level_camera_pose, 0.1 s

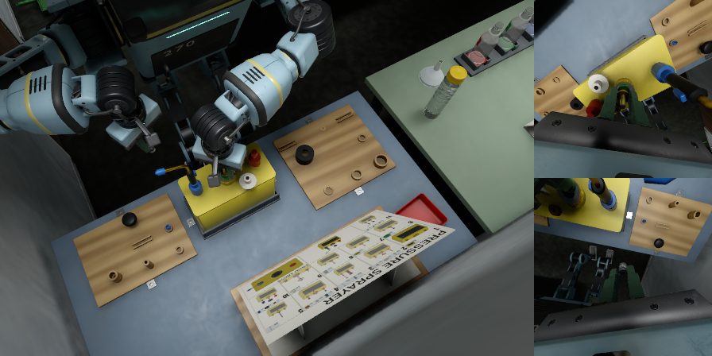R -284 821 451, 1 100 1, -59 2 -81, 16. L -108 886 409, 0 100 0, -96 0 27, 21. Base. Camera 1141, 0 92 40, 100 0 0
R429705363501600501441502419016 L473722352500600500404500527021 B500500500

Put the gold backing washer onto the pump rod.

R429705363501600501441502419013 L473726352500600500404500527017
